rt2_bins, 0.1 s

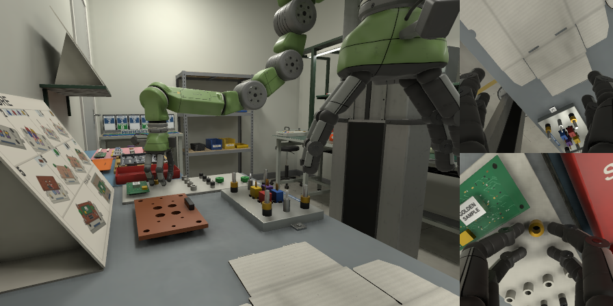R 566 -207 23, 0 0 -100, -50 -87 0, 28, tips 19 -22 147, 18 22 146, -18 22 146, -18 -22 146. L 404 398 174, 0 0 -100, 83 -56 0, 126, tips 18 74 147, 18 -74 147, -18 -74 147, -18 74 147. Base. Camera 661 585 228, -38 -91 -16, -92 39 -1

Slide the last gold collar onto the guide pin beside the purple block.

0 128 128 128 128 128 128 214 128 130 128 128 127 128 128 126 128 128 130 128 128 128 128 128 128 128 0 128 128 128 128 128 128 128 128 128 128 128 128 128 128 128
